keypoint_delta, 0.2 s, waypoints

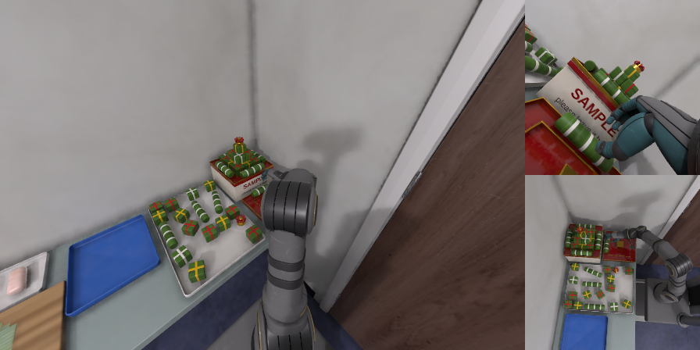R 20 485 600, -33 86 40, -55 -52 66, 30, tips 13 18 104, 18 60 105, 3 61 105. Base. Camera 560, 0 59 80, 100 0 0

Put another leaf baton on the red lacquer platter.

R485499489507508485485497496t500493500i500507500m500506500 B500500500
